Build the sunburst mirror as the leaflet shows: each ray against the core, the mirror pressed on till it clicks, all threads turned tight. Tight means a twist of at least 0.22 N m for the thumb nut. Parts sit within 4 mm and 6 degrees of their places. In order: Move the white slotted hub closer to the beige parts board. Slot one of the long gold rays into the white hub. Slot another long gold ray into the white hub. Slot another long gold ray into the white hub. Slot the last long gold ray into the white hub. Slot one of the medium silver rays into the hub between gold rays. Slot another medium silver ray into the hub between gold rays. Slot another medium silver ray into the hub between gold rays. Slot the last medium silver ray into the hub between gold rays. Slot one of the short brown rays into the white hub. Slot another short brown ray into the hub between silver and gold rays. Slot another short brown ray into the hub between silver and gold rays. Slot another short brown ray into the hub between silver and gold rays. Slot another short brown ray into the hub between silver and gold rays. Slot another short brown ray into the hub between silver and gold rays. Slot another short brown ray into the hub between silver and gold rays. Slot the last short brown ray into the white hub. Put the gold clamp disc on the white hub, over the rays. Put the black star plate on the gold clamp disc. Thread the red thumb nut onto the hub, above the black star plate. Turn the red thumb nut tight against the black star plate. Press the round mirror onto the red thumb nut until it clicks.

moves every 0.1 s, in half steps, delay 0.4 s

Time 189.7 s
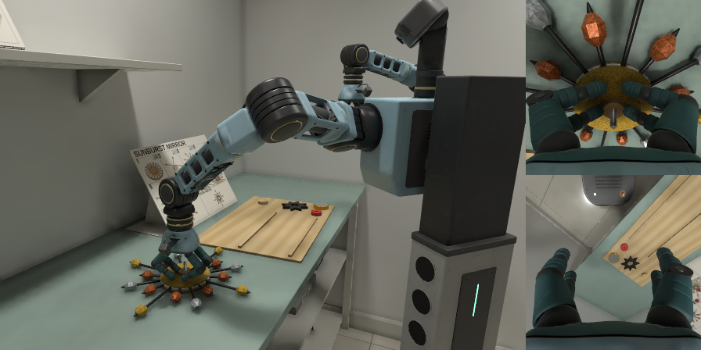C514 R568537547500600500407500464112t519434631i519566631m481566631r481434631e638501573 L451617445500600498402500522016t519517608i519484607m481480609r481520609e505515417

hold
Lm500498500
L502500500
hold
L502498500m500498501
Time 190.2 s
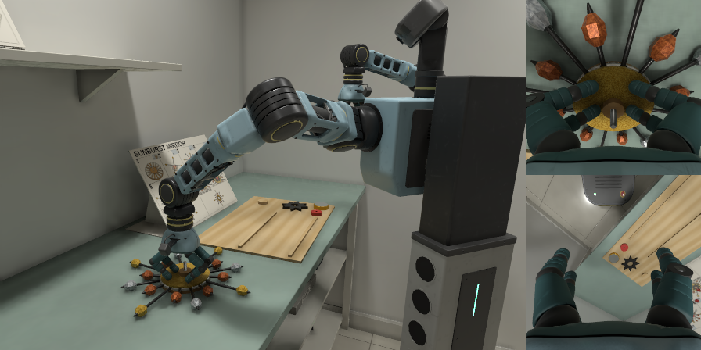C514 R568537547500600500407500464112t519434631i519566631m481566631r481434631e638501573 L451617445500600498402500522033t519525609i519476609m481475609r481525609e505515417

L502486500
L504468501t500503503i500496503m500495504r500505503
L507444507t500515514i500483517m500482517r500518517
L515424517t500518521i500485520m500486520r500514520
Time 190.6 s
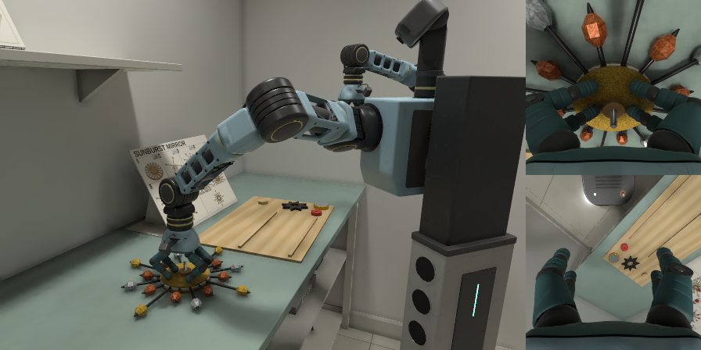C514 R568537547500600500407500464112t519434631i519566631m481566631r481434631e638501573 L451617445499600498402500522033t519525609i519475610m481475609r481525610e505515417

L528414544500502500500m500491515e529472489
L547416574i500493508m500494508r500506508
L565436608502504498500t500502502m500496503r500504503
L580458635502504498500
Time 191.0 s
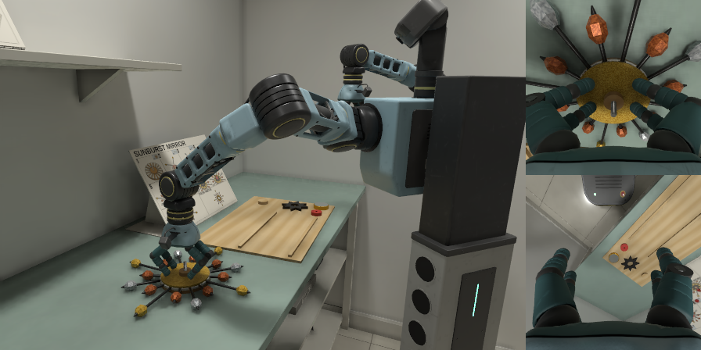C514 R568537547500600500407501464112t519434631i519566631m481566631r481434631e638501573 L452612446499600498402500522051t519534619i519466619m481465620r481535620e506514416

L589478651502506498500e465500526
L596490659e444516538
L598496661502506498500e430526548
L597498663e415540563
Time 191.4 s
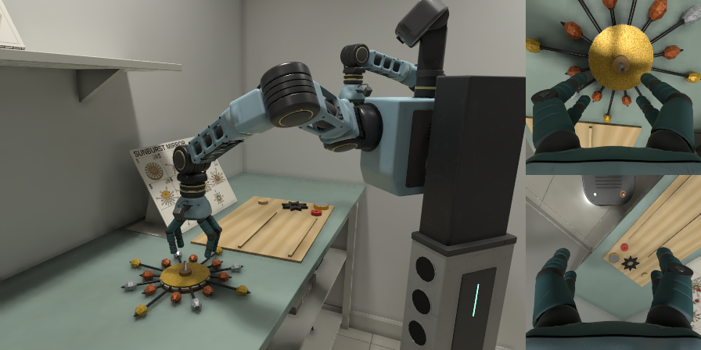C514 R569537547500600500407501464112t519434631i519566631m481566631r481434631e638500573 L458600458499600498403499523071t519544631i519457631m481456631r481544631e510509415

L597500663502506498500e406552578
L599500663e400568597
L599500663502506500500e403580616
L597498663502506500500
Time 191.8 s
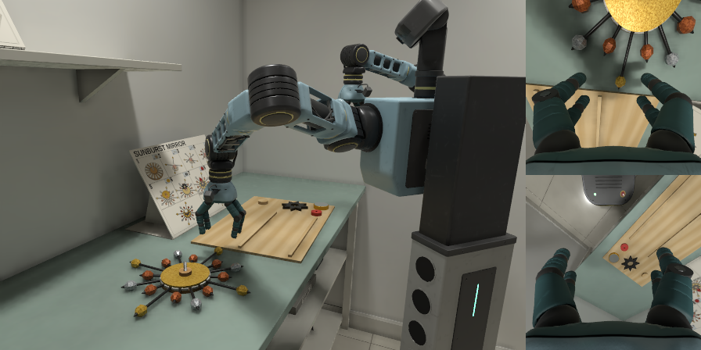C514 R568537547500600500407501464112t519434631i519566631m481566631r481434631e638501573 L472598483499600498403500526072t519544631i519456631m481456631r481544631e504509420

L598498661504506501500
L598498661504506499500
L598498661
L600498661502504498500
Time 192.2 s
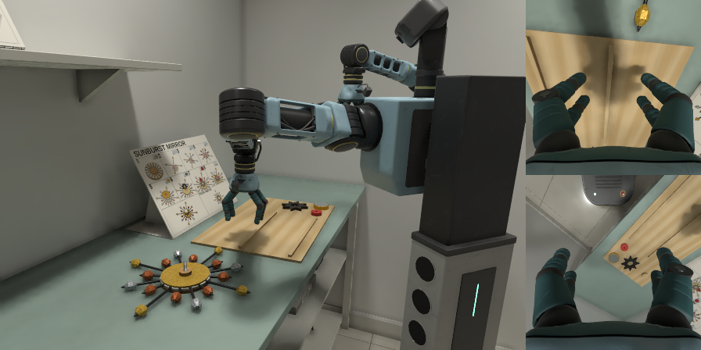C514 R568537547500600500407500464112t519434631i519566631m481566631r481434631e638500573 L487599508499600498404500529072t519544631i519456631m481456631r481544631e488519434

L600498661502504500500e511576689
L600500661502506500500
L598504661
L596510659504506501500
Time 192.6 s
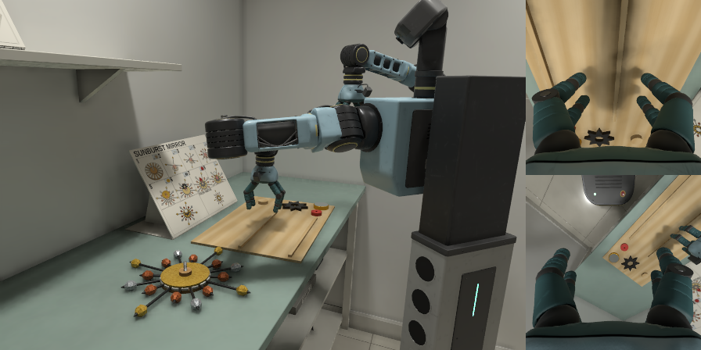C514 R568537547500600500407501464112t519434631i519566631m481566631r481434631e638500573 L502599534500600499405500531072t519544631i519456631m481456631r481544631e478534459

L590516647504506501500
L581520631504506501500
L562520601
L543516571
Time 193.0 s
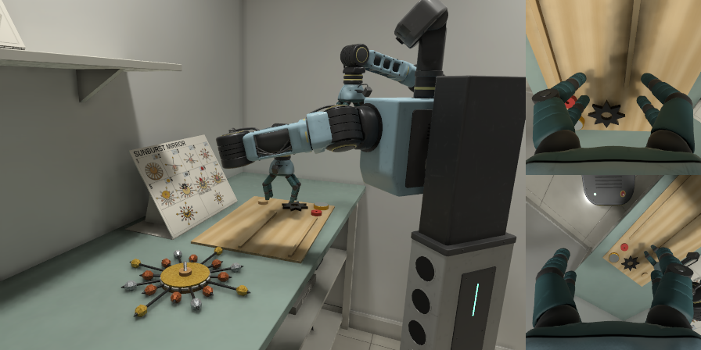C514 R568537547500600500407501464112t519434631i519566631m481566631r481434631e638500573 L517599559500600498406501534072t519544631i519456631m481456631r481544631e481546489

L523510539
hold
hold
L500500500
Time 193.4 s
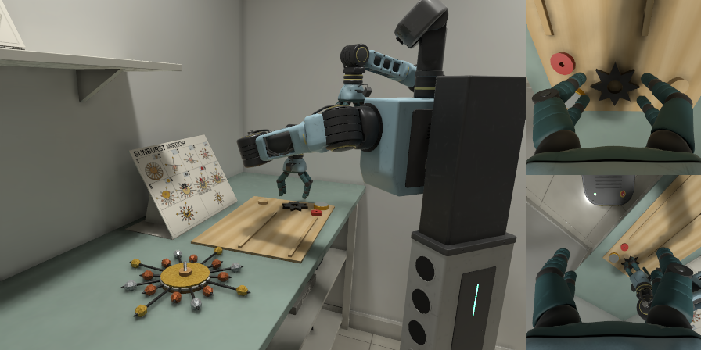C514 R569537547500600500407501464112t519434631i519566631m481566631r481434631e638500573 L529602580500600498407501536072t519544631i519456631m481456631r481544631e493550511

hold
hold
hold
hold
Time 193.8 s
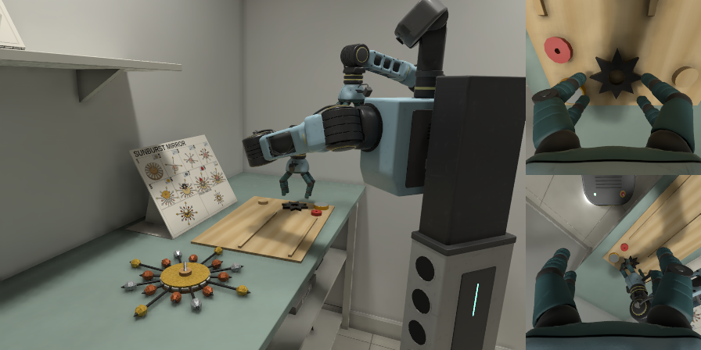C514 R568537547500600500407500464112t519434631i519566631m481566631r481434631e638500573 L531603583500600500407500536072t519544631i519456631m481456631r481544631e497550515

hold
L500500498
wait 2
L500498498t500501500i500499500m500499500r500501500
Lt500506501i500493501m500493501r500507501
Lt500514501i500485501m500486501r500514501
Lt500517500i500481500m500481500r500519500
Lt500515499i500484499m500484499r500516499
hold
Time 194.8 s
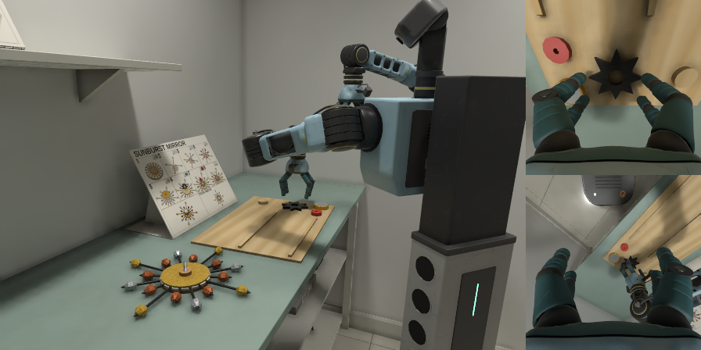C514 R568537547500600500407500464112t519434631i519566631m481566631r481434631e638500573 L530603583500600500407500536073t519545631i519456631m481455631r481544631e497550515

hold
hold
hold
L498504502t500488500i500512500m500512500r500487500
